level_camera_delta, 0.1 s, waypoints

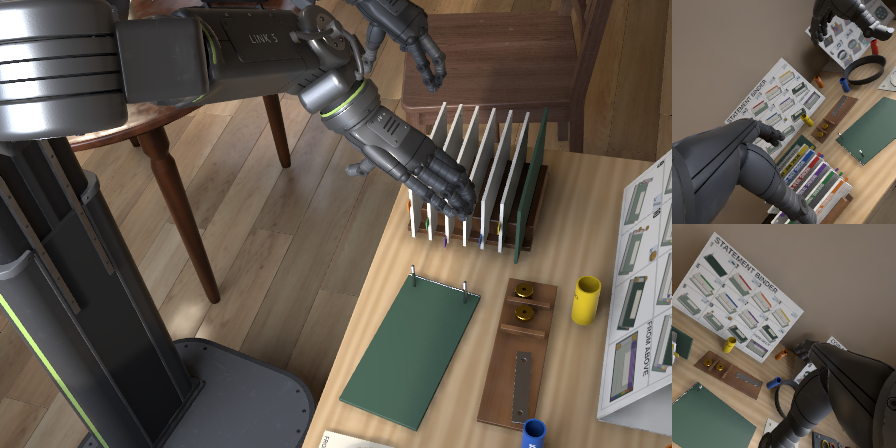R 9 606 611, 0 100 0, 89 0 -46, 81, tips 12 -31 89, 18 110 89, 3 111 91, -11 111 88, -26 104 71. L 11 611 838, 0 100 -1, -87 0 50, 81, tips 13 11 103, 20 -89 104, 6 -90 105, -8 -34 56, -18 -33 50. Base. Camera 915, -9 72 68, 99 12 0

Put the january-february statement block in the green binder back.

R501500500500499500500t500500500i500500501m500500500l500500499 L535492489501495500500t500500500i500500500r500500500l500500500 B501500500
